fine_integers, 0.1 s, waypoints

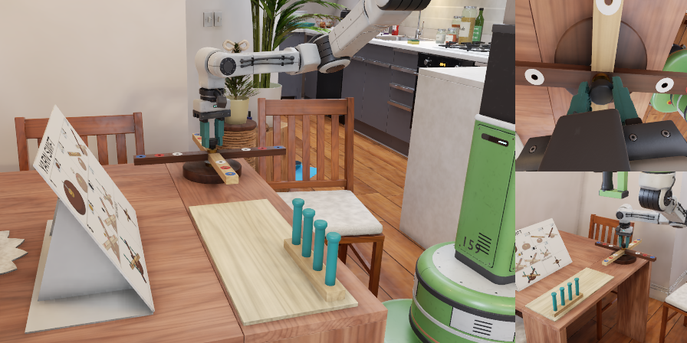R 656 -368 97, 0 0 -100, -98 -21 0, 32. Base. Camera 1037 975 485, -34 -88 -32, -93 36 2
65561,-36767,9733,-24376,19796,31,3241,0,0,0

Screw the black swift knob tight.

65575,-36736,9781,-19079,24937,27,2343,52,-57,-4
